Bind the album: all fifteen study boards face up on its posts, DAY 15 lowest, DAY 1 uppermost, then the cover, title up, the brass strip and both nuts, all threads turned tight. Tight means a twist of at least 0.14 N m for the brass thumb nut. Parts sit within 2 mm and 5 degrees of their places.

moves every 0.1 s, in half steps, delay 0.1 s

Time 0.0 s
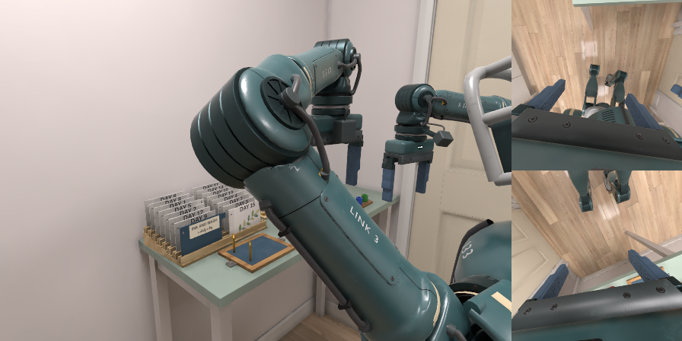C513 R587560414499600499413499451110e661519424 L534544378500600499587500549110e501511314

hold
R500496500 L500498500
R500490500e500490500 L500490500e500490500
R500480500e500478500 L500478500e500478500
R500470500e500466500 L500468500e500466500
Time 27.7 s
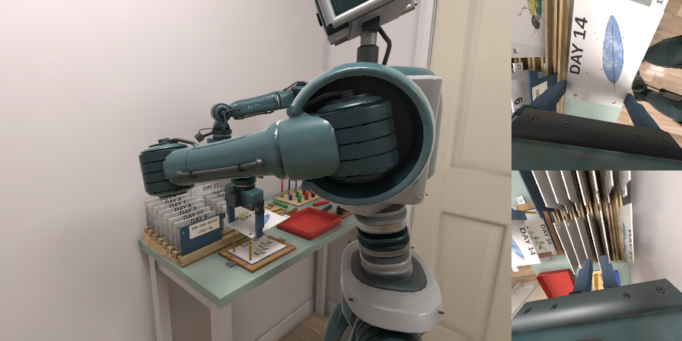C513 R473572505500600500426500567017e545502525 L494596449501599510570507429104e464533374

R504536500 L500522500
R504536502 L500518500
R502532502 L500516500
R500530500e496504500 L500518498
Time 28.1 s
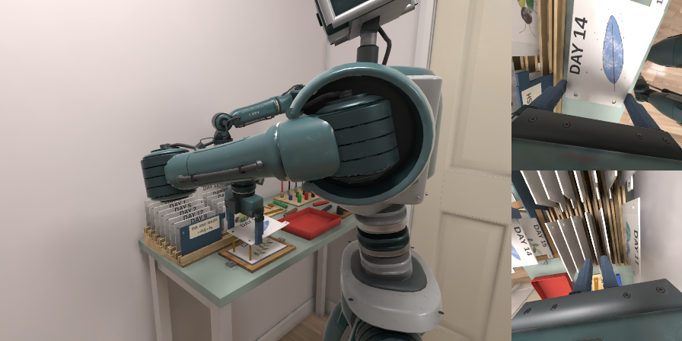C513 R474578506500600500426500567017e545504525 L494600449500599510570507429105e465535374

R500524500e492498497 L500522498
R500522500e498502500 L498526498498500500500
R500518500 L498540498492500499500
R500518500 L498552500484500501500
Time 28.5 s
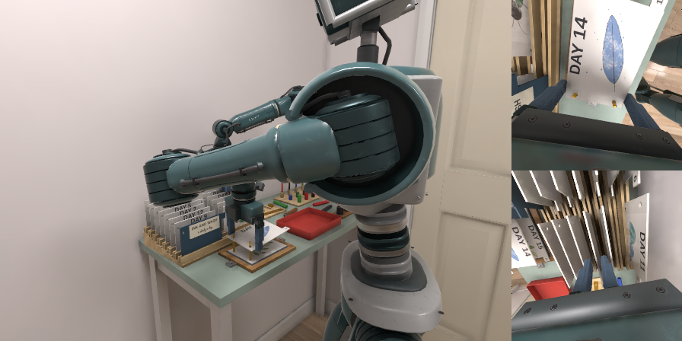C513 R474584506500600500426500567017e543505525 L495606449501600508570505428104e466539375

R500514500 L498548500484500501500
R500510500500502500483 L498534498488500501510
L500516498494500501500
hold
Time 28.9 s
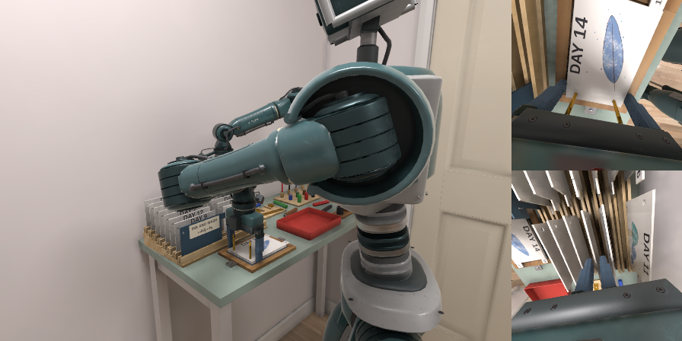C513 R474587506500600500427500568004e543506525 L494614449500600499570499428110e470542380

hold
hold
hold
R500496500 L500496500
R500478500 L500472500
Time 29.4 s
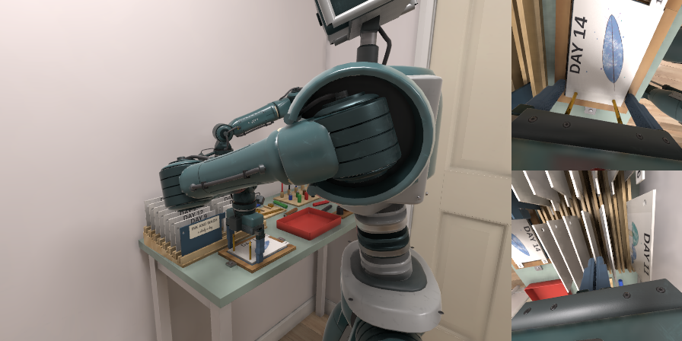C513 R474586506500600500427500568002e543506525 L494614449500600499570499428110e470541380

R500456500 L498442502
R500434498 L493414505507500507500e480448496
R500418498 L487402509515498515500
R500400498 L476412516525498528500
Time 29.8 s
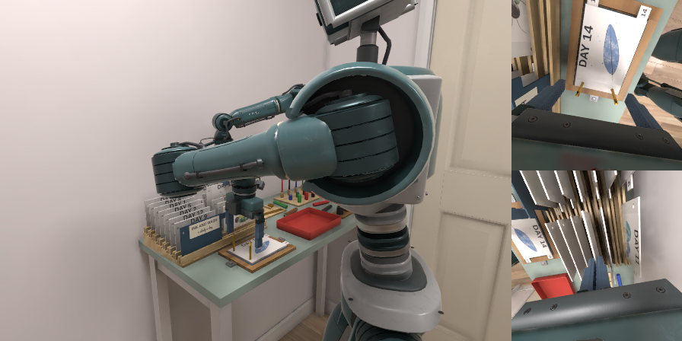C513 R474573505500600500427500568002e546502525 L493597450494600504570507429110e466532379

R501394490496500496500 L468426521535498537500
R504426462484498480500e473470485 L464434523538496540500
R504468432471498467500e446476477 L462436521538496540500
R504500416465498463500 L462438521538498540500
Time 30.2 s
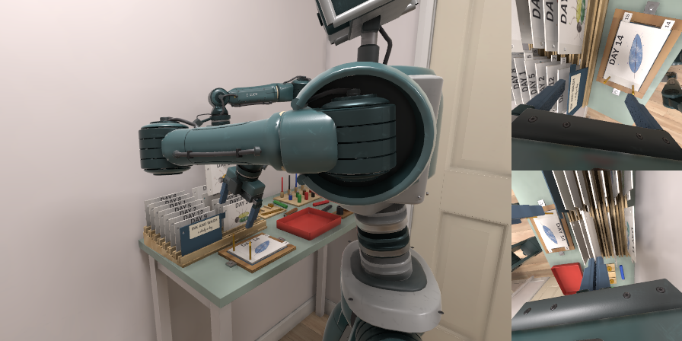C513 R475557497513599488427517567002e541496522 L485581454466589531564546438110e463522375

R506516416465498463500 L466438521536498540500
R507518424469500465500 L470438521534496539500
R504514436473500469500 L470448517531498535500
R502510452480500478500 L474468516522500524500
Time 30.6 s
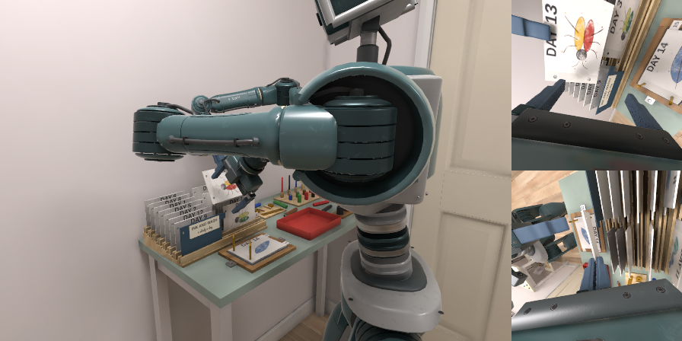C513 R476560481538586466436550558002e528500517 L478569459443564551547576456110e462517374

R501506470487500487500 L477488514513498513500
R501502486 L487498511
hold
hold
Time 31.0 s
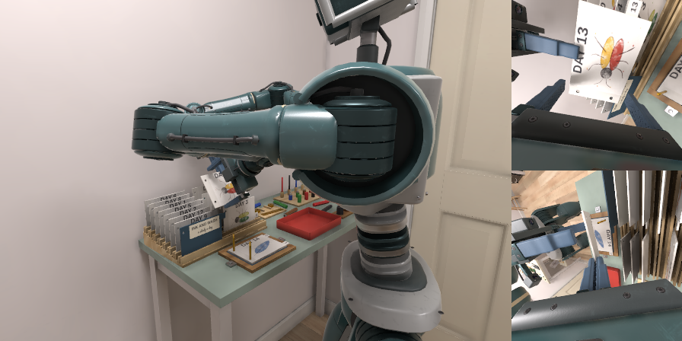C513 R476561477543582461439557555002e525502516 L475567461439558554543582461110e462517374

R500500502
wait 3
L488508503500502500500
L477516506
L479516508
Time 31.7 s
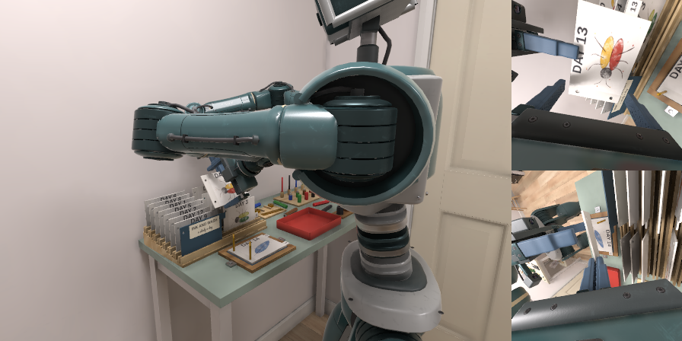C513 R476561477542582462439557555002e525502516 L473568461439558554542581460110e462518373

L485510509502500500488
L493506505
hold
hold
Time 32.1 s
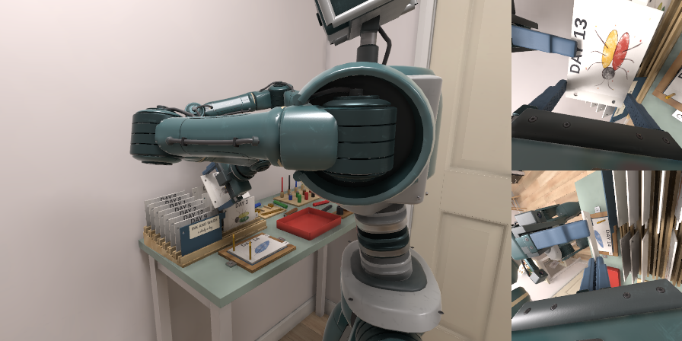C513 R476561477542582462439557555002e525502516 L471570463439557555542582461105e462519373

hold
L500502500498500500491
R500500500498500500515
hold
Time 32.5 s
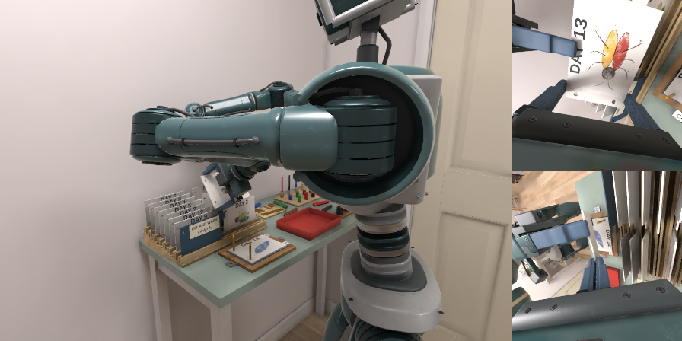C513 R476561477542582461439557555006e525502516 L471570463440558555542582461105e462519373

R500498500500500500500
hold
R500500500 L502502498
L513522489500500498500
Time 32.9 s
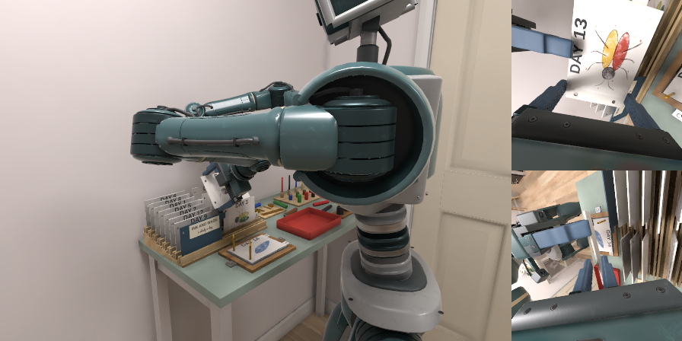C513 R476561477542582461439557555017e525502516 L471571463440558555542582460104e462519373

L526544478498500496500e502516502
L537554473486502483500e498514496
R498500498502500502500 L547552474473506467500e499514494
R481508488509500511500 L546544478468506459500e497508492
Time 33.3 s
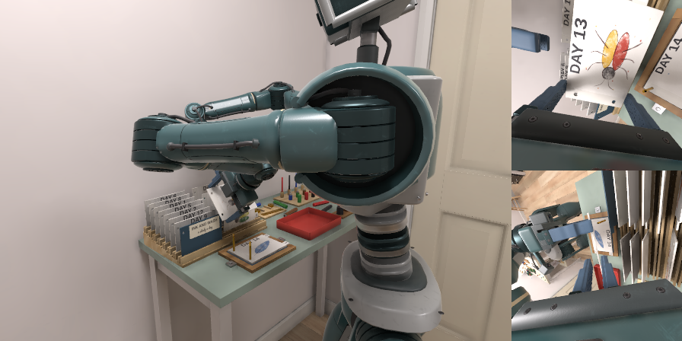C513 R476561477542582461439557555017e525502516 L477580458446567551549574454104e462522373

R462518478518500520500 L546538480466506455500e500508498
R441524466529500531500 L544532480466506455500e502508502
R428528457536500540500 L544530478466506457500
R424528455536500542500 L544528480470506459500
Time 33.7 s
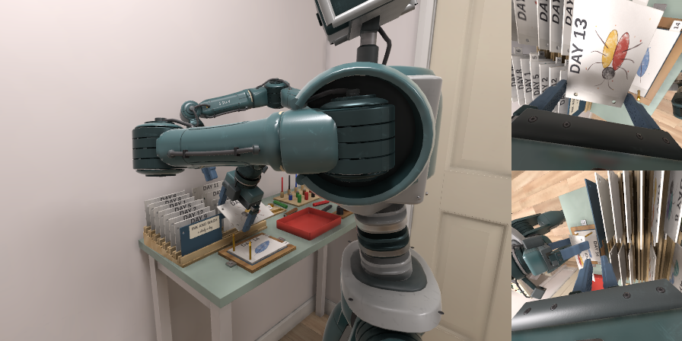C513 R464566470523595480429530564017e519498511 L489589453479594528567535434104e462525373

R429524461533502537500e462472458 L538522481473504463500
R446518471525502528500 L527516486479502472500
R467510483516500520500 L517510492485502485500
R487506493 L508506497495502493500
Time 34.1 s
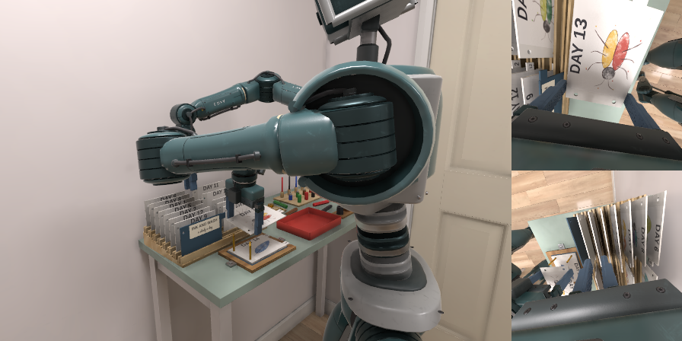C513 R453570463503600498426503567017e513494504 L494592450498599513570511429104e463528374

R496500498
L500500500
R500500500
hold
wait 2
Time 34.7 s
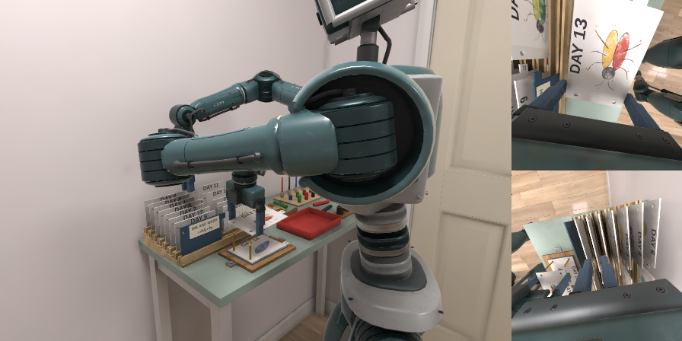C513 R451570463500600500426501567017e512494503 L495593450500599512569509428104e464529375

R502510500 L498508498498498498500
R504520500 L497516494
R506528501 L496522496
R506532501502500502500 L498524498
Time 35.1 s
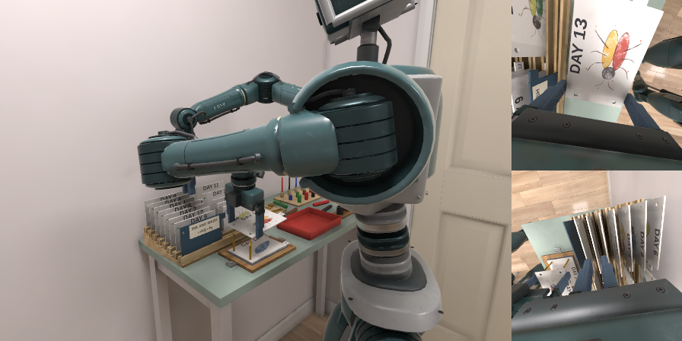C513 R452574463501600500426501567017e512496504 L495595449501599512570508429104e464530374

R506536503 L500522498
R506538501 L500518500
R504536500 L498518500
R502530500 L500518498
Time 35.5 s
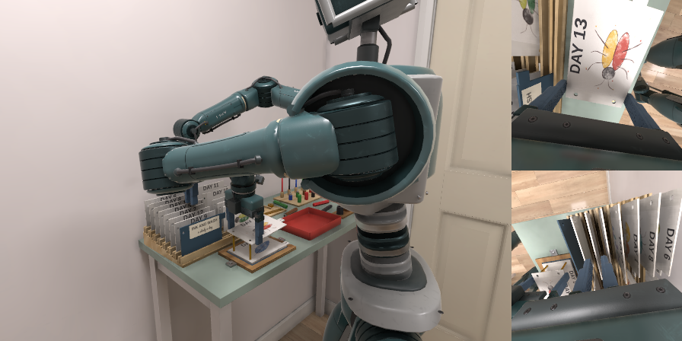C513 R453582463500600500426500567017e511499504 L494600449501599512570508429104e464533374

R502526500 L500520498
R500522500 L500524498496500500500
R500520500 L500540498490500499500
R500518500 L500552498484500501500
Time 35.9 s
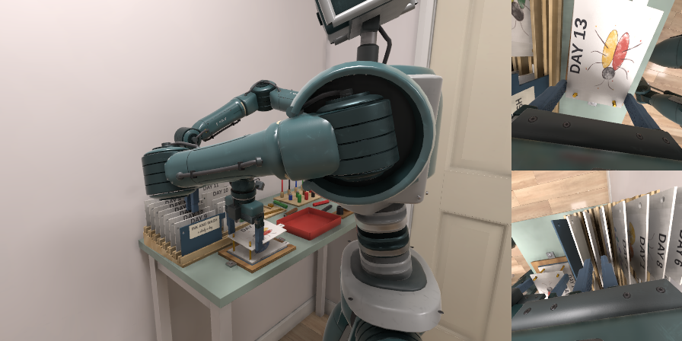C513 R454587463500600500426500567017e510502504 L495606449501600509570506429104e466536376

R500514500 L500544498484500501500
R500508500500502500483 L500528498488500501510
R500504500 L500514498
L500504500498500500500
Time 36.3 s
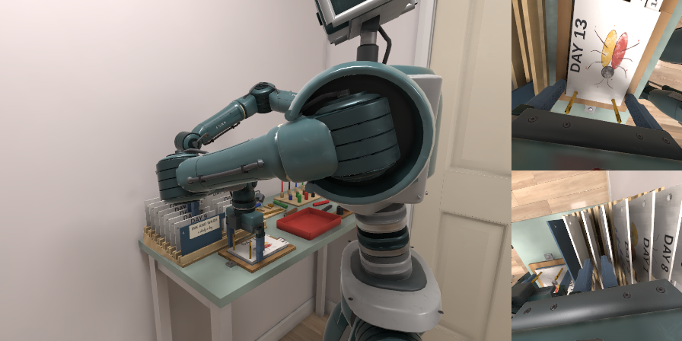C513 R454589463500600500427500568008e509503504 L495613448500600500570500428110e469539380

hold
hold
hold
R500496500 L500496500
R500478500 L500472500
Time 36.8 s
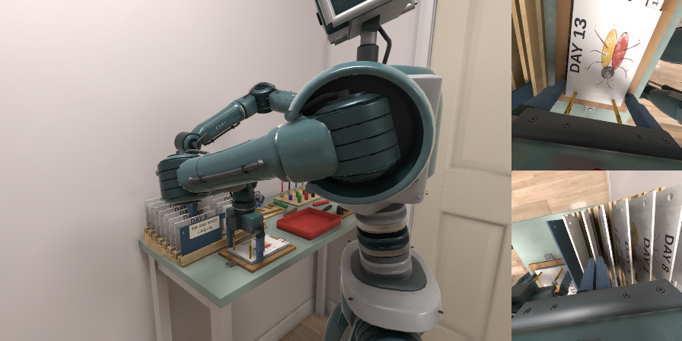C513 R454589463500600500427500568002e509503504 L495613449501600499570499428110e469539380

R500456500 L498444502502498502500
R500434500e514462503 L491418505507498509500e480448494
R500418498e518456502 L485402511514498517500e479434490
R502400500498500500500e522454504 L474412516526498527500
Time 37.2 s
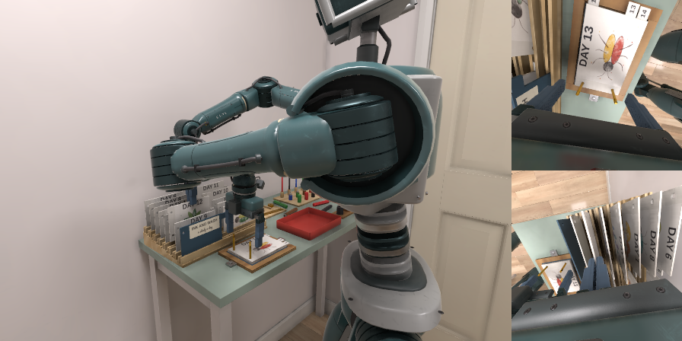C513 R454576463499600500427499568002e512496504 L493596450494600506570508429110e466529379

R510394505494500495500 L466428519533498535500
R531422517484498482500 L464436521536498540500
R553462531473498467500 L464438523538496542500
R565492540468498461500 L462438523538496542500
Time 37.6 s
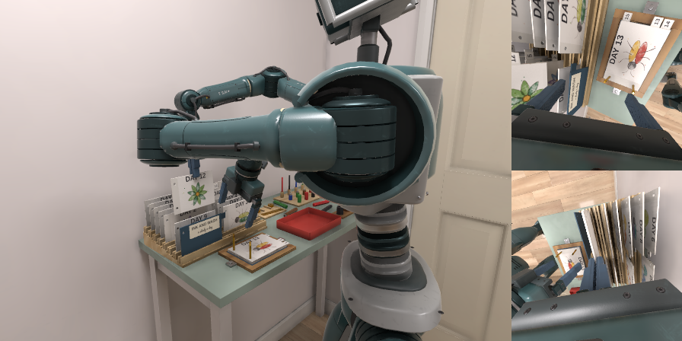C513 R458559466508599492426512567002e517491507 L486583453470591528565542436110e463520376

R565508540466498461500 L464438521536496540500
R559510536467500465500 L468440517533498537500
R551508533473500469500 L470448515529498533500
R536506523482498478500 L474468516522498522500
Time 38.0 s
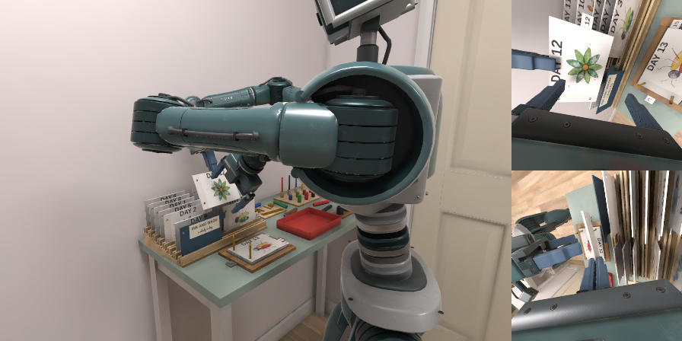C513 R473560475537587466435550558002e524500515 L478568458443565551548576456110e462513374

R521504514489498487500 L476490516513498513500
R509502507495500493500 L485500509
R504500502
hold
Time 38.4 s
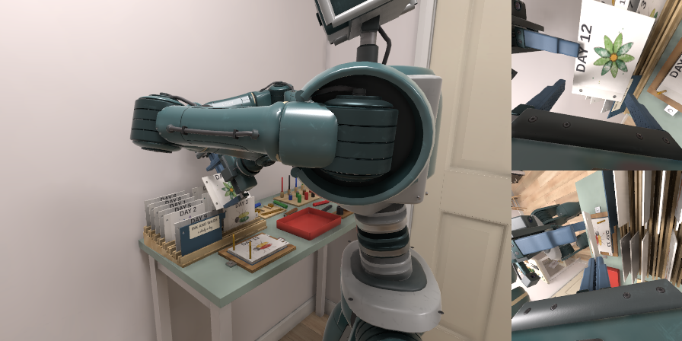C513 R476561477542582461439557554002e525502516 L475567460439559554543581461110e462514374

hold
L500500500
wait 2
L495512506502500500500
L489524509504500500500
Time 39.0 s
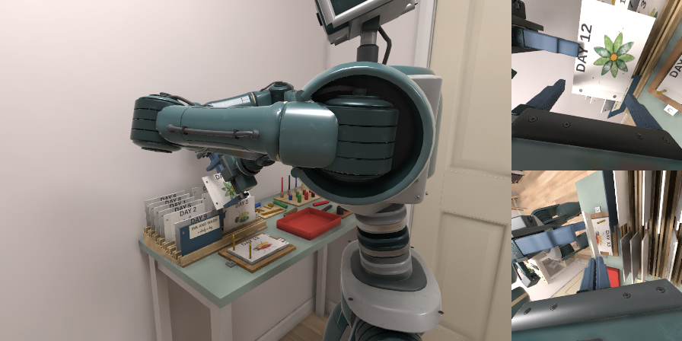C513 R476561477542582462438557554002e525502516 L474568461439558554543581461110e462514374

L487524511
L487514511500500500488
R500500500
hold
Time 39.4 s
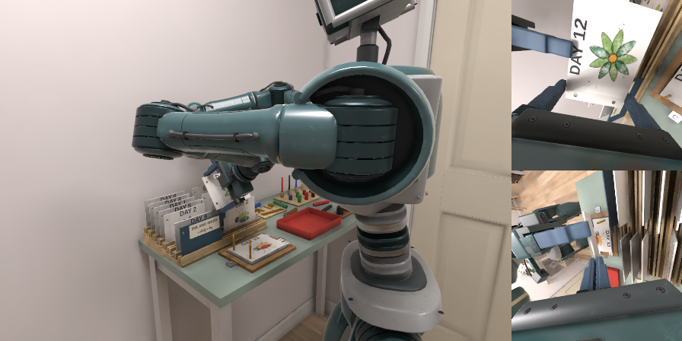C513 R476561477542582462438557555002e525502516 L472571463439558554543582462105e462517375

L500502500
hold
L500500500500500500491
R500500500500500500515 L500500500
hold
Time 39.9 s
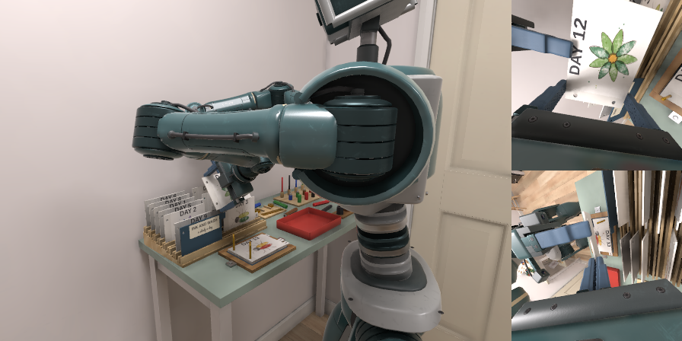C513 R476561477542582462438557555002e525502516 L472571463439558555543582462105e462517375

hold
hold
L502504498
L513522489e503506506
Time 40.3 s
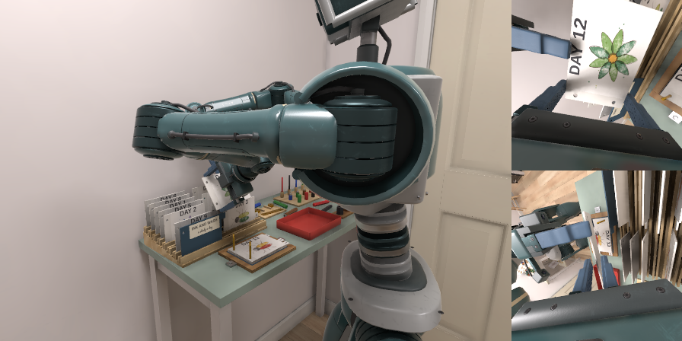C513 R476561477542582462438557555017e525502516 L472572463439558554543582462104e463517375

Re498496498 L528544479496500496500
L538552475486502481500
R498500502 L545550474473506465500
R492504521507500507500 L544542476468508459500
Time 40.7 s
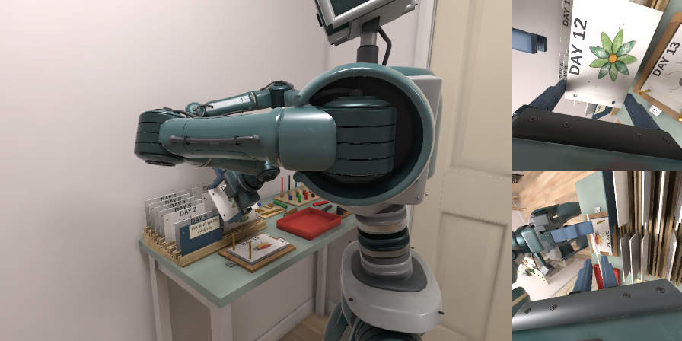C513 R476561477542582462438557555017e525501516 L480582457449571548553570452104e463520375

R484506547516500518500 L542534480466506457500
R473508572525500528500 L542530480466506457500
R466510589531500535500 L542528480466508457500
R463510599535500537500 L540526480468508459500
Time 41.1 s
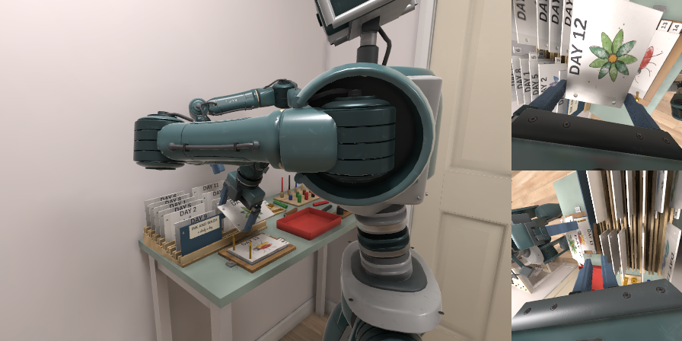C513 R470563492525594477430534563017e530500518 L489589453478593528567536435104e462522374

R460508603534502539500e537486515 L536522481471506463500
R463506595533502535500 L527514486481504472500
R468504581529500531500 L517510492488502483500
R476502558522500524500 L507506495493500493500
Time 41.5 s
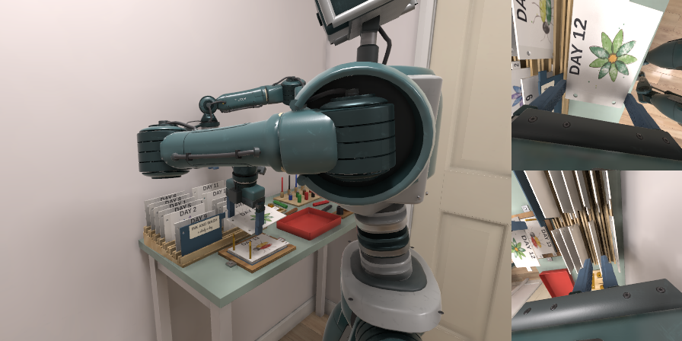C513 R463564510502600499426502567017e536498521 L495592450499599514570511429104e463525375

R484502539513500515500
R492500517505500507500 L500498500500500500500
hold
L498500500
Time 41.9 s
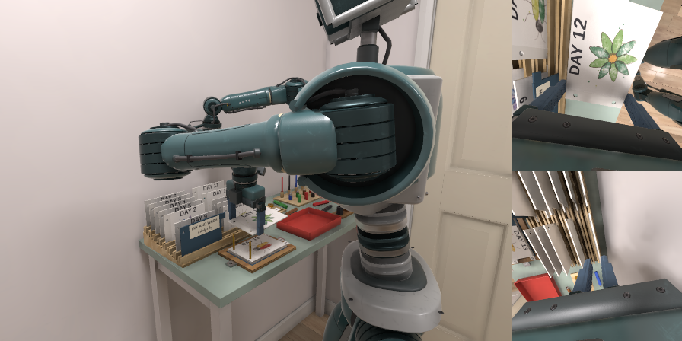C513 R460564517492599508426489567017e539498522 L495592449500599512570508429104e464526375

hold
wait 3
R500510500 L498510498
R500520502 L498520498498500498500
R500528502502500500500 L498524498
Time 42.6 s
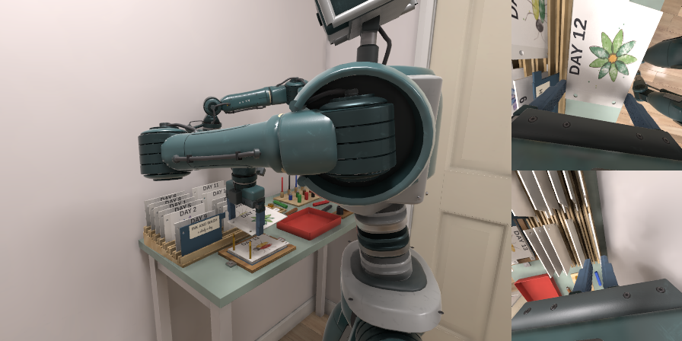C513 R461565517492599507426489567017e539499522 L495594449501599511570508429104e464527375

R498534502 L498524498
R498536502 L498522498
R498538504 L500520500
R498534504 L500518500
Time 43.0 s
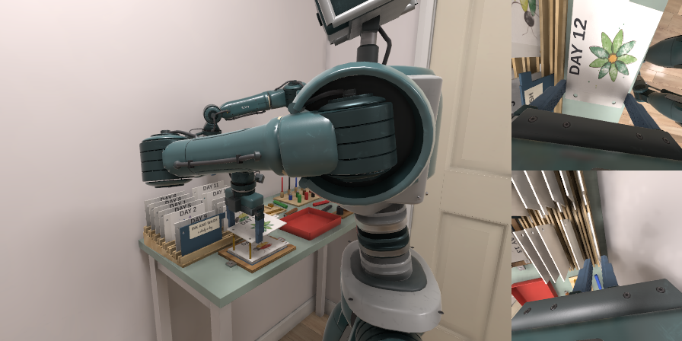C513 R460572518492599508426488567017e538501522 L495598449501599511570507429104e464530375

R498530502 L500518498
R498524502 L500520498
R498522502 L500524498498500500500
R498520502 L500534498490500499500
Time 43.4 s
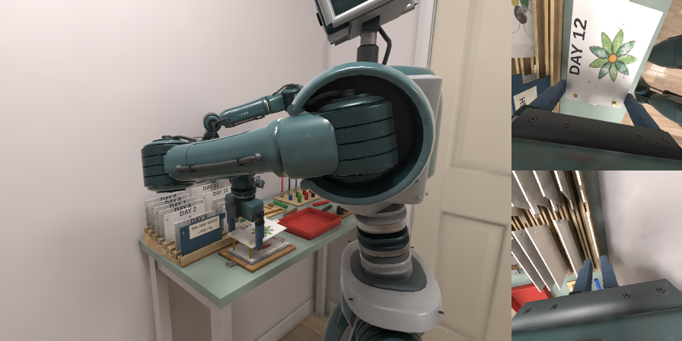C513 R460579519492599508426488567017e537504522 L495603449501599511569507428104e465533375

R498518500 L500544498484500501500
R498514500 L500540498484500501500
R498508500500500502483 L500528500488500501510
L500514500
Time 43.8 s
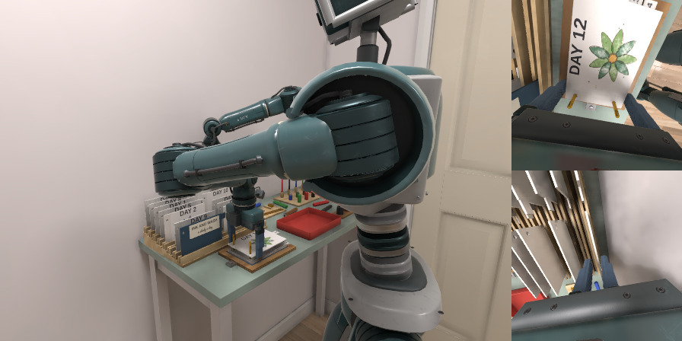C513 R459583519492599508426488567017e536506522 L495611449501600501569500428104e469536381

hold
R500500500
hold
hold
